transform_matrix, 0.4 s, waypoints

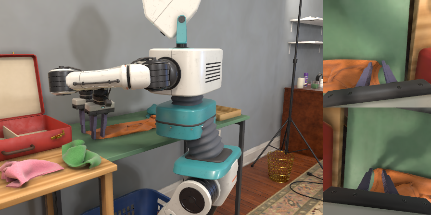R 572 31 19, 3 -1 -100, -31 -95 0, 36. L 458 81 22, 20 -7 -98, 31 95 0, 36. Base. Camera -428 1045 421, 48 -85 -20, -87 -49 0
right matrix: 0.952 -0.306 0.031 0.572 -0.306 -0.952 -0.012 0.031 0.033 0.002 -0.999 0.019; gripper: 0.036
left matrix: -0.932 0.306 0.196 0.458 0.299 0.952 -0.067 0.081 -0.207 -0.004 -0.978 0.022; gripper: 0.036
base: 0.000 0.000 0.000

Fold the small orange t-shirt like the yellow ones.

right matrix: 0.952 -0.305 0.033 0.572 -0.305 -0.952 -0.011 0.031 0.035 0.001 -0.999 0.015
left matrix: -0.931 0.306 0.198 0.458 0.299 0.952 -0.067 0.081 -0.208 -0.003 -0.978 0.018
